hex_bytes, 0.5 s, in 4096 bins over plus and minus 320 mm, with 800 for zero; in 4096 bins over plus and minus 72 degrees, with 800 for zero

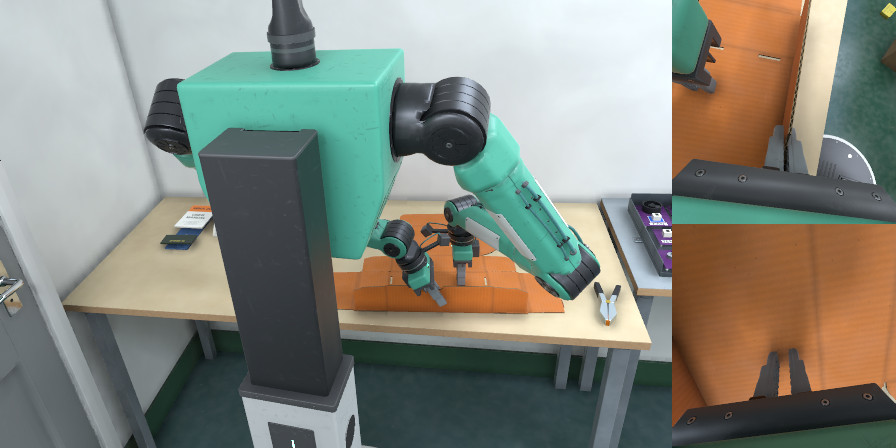R 255 910 1233, 0 100 0, 13 0 99, 13. L 182 883 1114, 49 87 -5, -13 2 -99, 3. Base. Camera 925, -5 50 87, 100 9 0

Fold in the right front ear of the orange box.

70E71864D800800800E06801804801800800800FF5800800800
